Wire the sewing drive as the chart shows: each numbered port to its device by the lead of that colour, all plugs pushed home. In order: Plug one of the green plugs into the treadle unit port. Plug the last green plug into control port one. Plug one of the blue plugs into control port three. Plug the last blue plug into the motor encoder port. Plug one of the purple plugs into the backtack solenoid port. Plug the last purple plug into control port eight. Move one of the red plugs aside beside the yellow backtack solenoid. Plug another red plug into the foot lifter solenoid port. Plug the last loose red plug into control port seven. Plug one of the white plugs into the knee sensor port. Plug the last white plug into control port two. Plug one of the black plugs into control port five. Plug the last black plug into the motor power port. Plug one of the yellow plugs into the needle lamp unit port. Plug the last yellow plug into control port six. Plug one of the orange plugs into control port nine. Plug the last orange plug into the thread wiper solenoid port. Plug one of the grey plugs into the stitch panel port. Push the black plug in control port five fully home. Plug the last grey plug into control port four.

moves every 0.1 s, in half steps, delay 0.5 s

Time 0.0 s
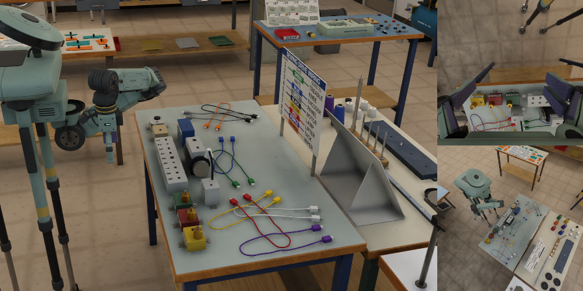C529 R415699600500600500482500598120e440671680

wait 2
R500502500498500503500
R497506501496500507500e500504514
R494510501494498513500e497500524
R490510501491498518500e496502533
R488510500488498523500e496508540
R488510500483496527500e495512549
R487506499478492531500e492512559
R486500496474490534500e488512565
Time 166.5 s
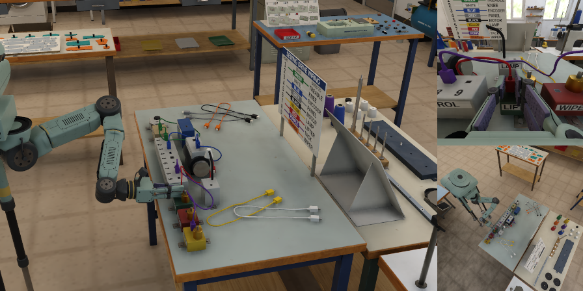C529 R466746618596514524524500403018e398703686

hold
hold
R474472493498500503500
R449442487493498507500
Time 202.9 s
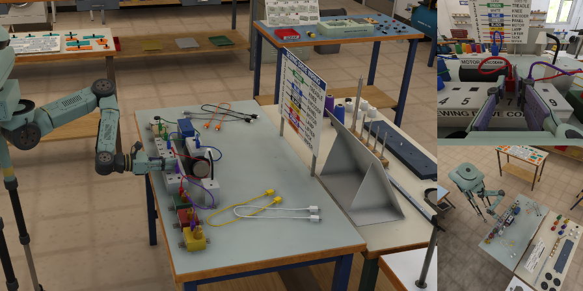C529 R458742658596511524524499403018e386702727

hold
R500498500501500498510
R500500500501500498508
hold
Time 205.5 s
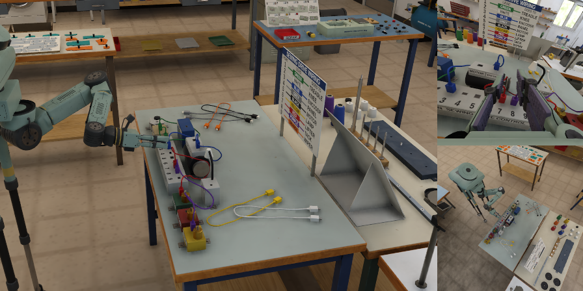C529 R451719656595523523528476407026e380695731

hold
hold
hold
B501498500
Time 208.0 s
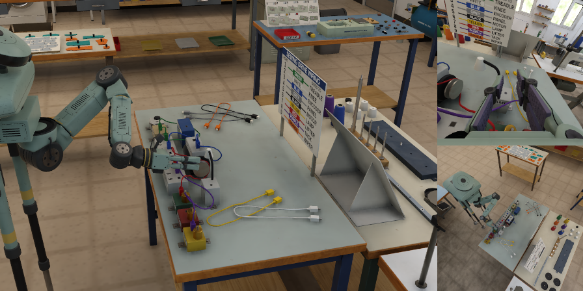C529 R482719617594524523528476407026e405674686

B526455500
B525457500
B525457500
B525458501
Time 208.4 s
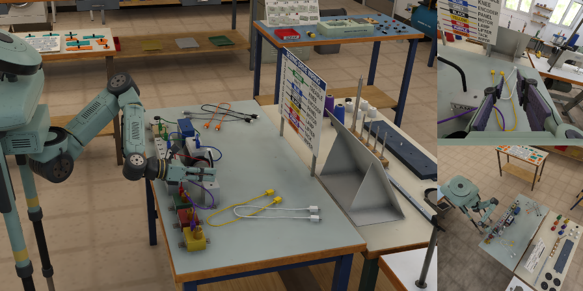C529 R495719600594523523528476407026e418674669

B524459501
B523461500
R499498502 B522462500
B521465500
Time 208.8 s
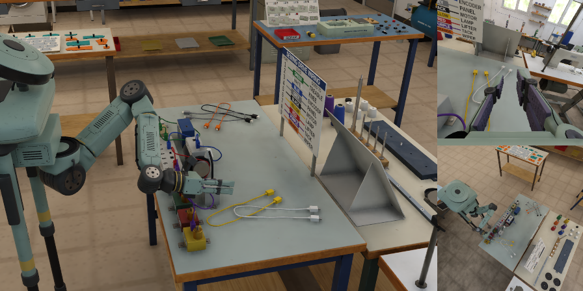C529 R509719582594524523528476407026e432674651

B519468500
B518469500
B517472500
B515475500
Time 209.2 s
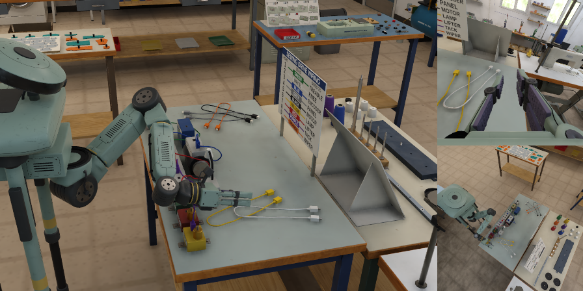C529 R522719566594523523529476407026e445674635

B513478500
B511480500
B509484500
B507488500
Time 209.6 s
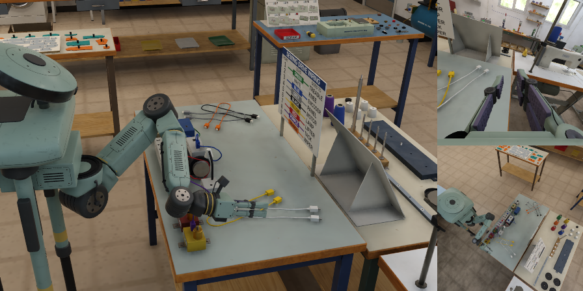C529 R532719553594524523529476407026e455674621

B505491500
B504494500
hold
hold
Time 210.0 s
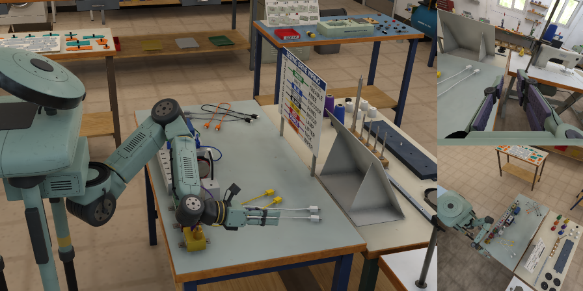C529 R540719544594523523529476407026e462674612

hold
hold
hold
hold
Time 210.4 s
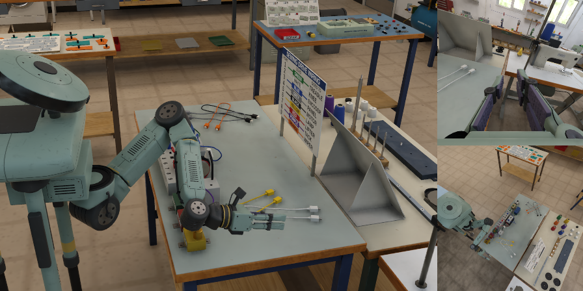C529 R543719540594523523529476407026e465674609

R511508516486498508505e494532529
R521516534474494515500e484550549
R526520545468492518500
R526520542468492518500
R524518541471490517500
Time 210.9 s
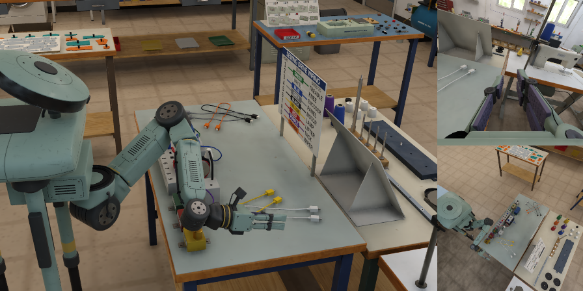C529 R543719540594523523529476407026e466674609

R524518541471490517500
R527520540470488519500
R525520539471488517500
R524520541472486518500
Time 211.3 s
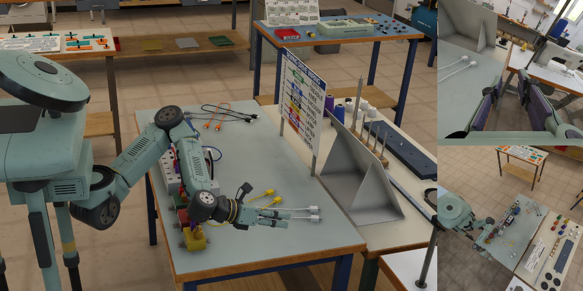C529 R546722546591535522535465413031e463682616

R525520544471484520500
R525518539474484519500
R525518539474484519500e503516502
R524518541476482520500
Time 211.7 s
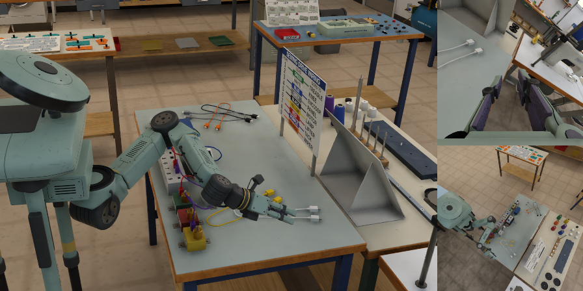C529 R552726554583552519547452426031e459690623

R524518541477482519500
R524518541478480520500
R526518542477478521500
R524520541477478521500
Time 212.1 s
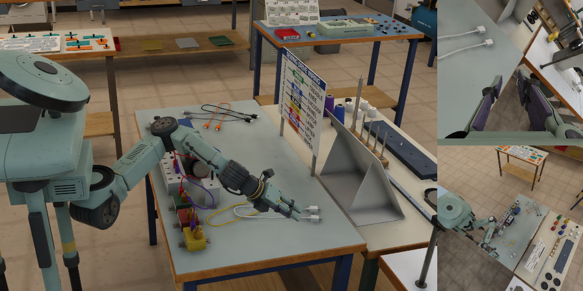C529 R558730563573567515562446443031e458696625

R522520540480478521500
R524518541483478520500
R525518539483478520500
R524518541484476523500e533502473
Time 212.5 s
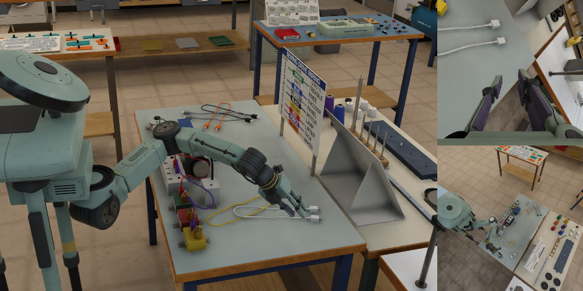C529 R563734572559580512577448462031e461699625

R524518541485476524500e533498469
R524516541486476522500e536498466
R525516539487474520500
R525518539489474521500
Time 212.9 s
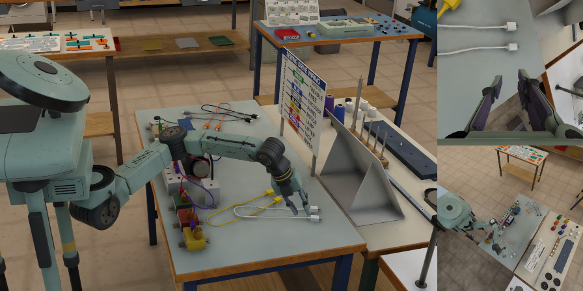C529 R568738580544590507589458483031e466703622

R522518537489468521500
R513512525489440514500
R505502508490410505500
R500498500488392500500e502494501
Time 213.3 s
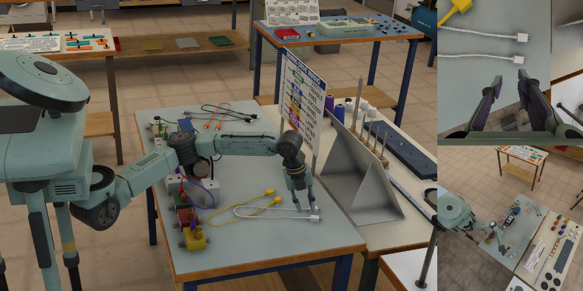C529 R574742590526596502596473504031e474703615

R500500500488392500500
R499500502487392502500
R500500500487400502500e500498500
R500500500493438500500
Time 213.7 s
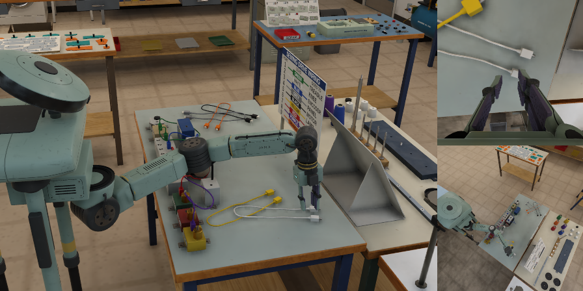C529 R578746597512599498593490534031e483704604

R500500500497476501500
hold
R500500500
hold
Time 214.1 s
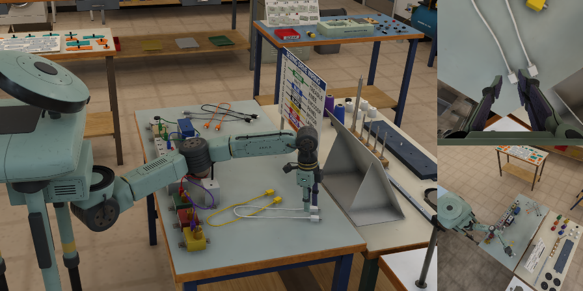C529 R578746597512599499539497592031e483704604

hold
hold
hold
hold
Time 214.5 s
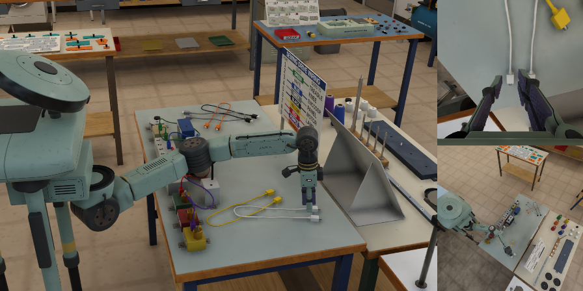C529 R578746597512599499512500599031e483703604

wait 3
R509524501
R519548500
R515552498498500499500
R507540497
R500524500
R500516500
hold
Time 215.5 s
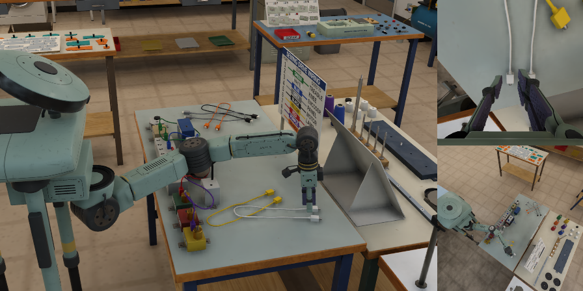C529 R579747597512599499512500599031e483704604

hold
R500498500500500500481
hold
R500500500
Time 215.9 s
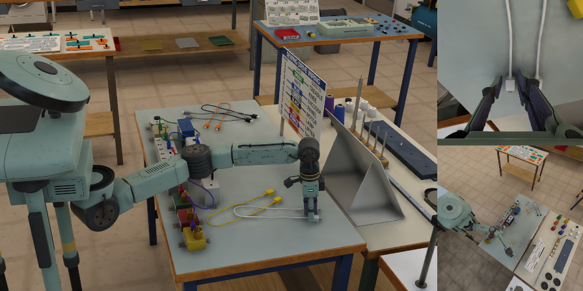C529 R581756596512599498512501599031e484709604

hold
hold
hold
hold
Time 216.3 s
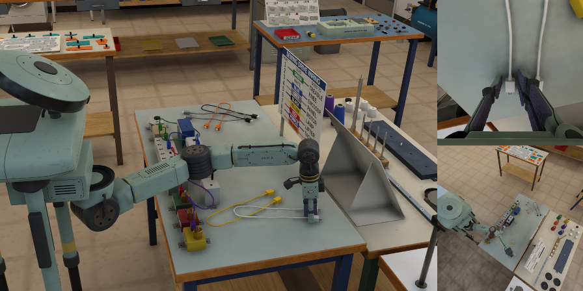C529 R581757596512599498512501599031e484710604

R500500500500500500490
R500496500
R500480500
R500462500
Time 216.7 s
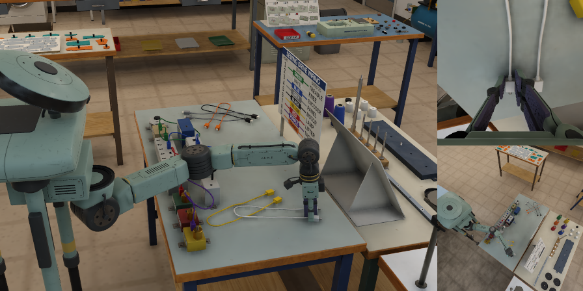C529 R581757596512599498512501599018e484710604

R500450500e502468489
R500446500
R500442500
R500444500
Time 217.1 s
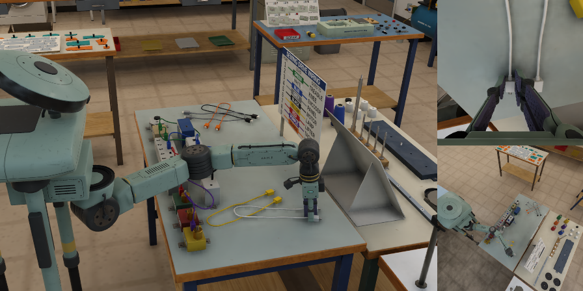C529 R581757596512599498512501599018e484709604

R498468499
hold
hold
hold
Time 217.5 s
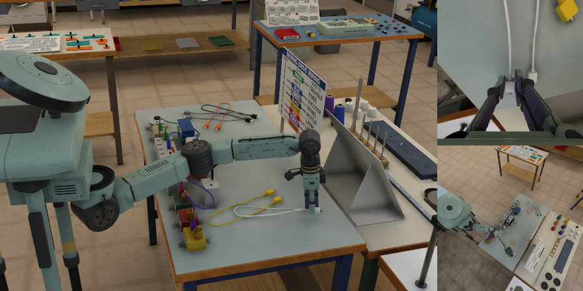C529 R581747596512599498512501599018e485704602

R484464511506510490500
R466428521511522479500e434470577
R454412528511526474500e422464581
R454412525513526475500e423466567
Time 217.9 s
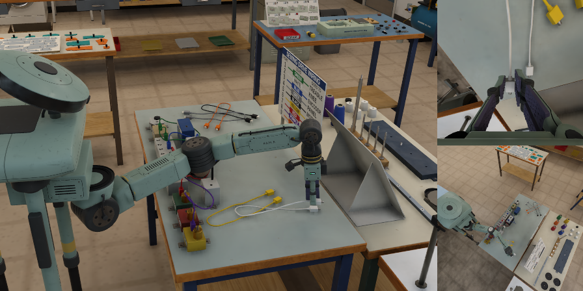C529 R581739596512599498512501599018e485700599

R457418523514526478500e430470553
R456412525515526479500e430470544
R455414526517524480500e433472536
R456412525518524478500e432474533
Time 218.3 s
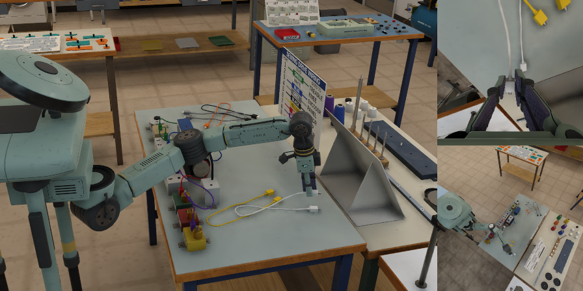C529 R576729599523597502522493597018e479697608

R456414525520524479500e435476528
R455412526522524480500e438478525
R455410526522524480500e438480520
R455408526523524481500e440480517
